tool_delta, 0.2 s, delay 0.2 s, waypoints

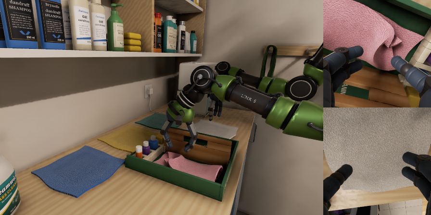R 278 304 941, 0 100 -1, 57 1 82, 71, tips 0 -45 145, 12 44 147, -12 43 146. L 65 298 589, 0 100 0, -97 0 24, 39, tips 0 29 145, 12 -28 146, -12 -28 146. Base. Camera 386, 1 27 96, 100 -2 0

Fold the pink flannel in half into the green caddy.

R500500500t500500500i500500500m500500500 L491495527500499496501t500500500i500500500m500500500
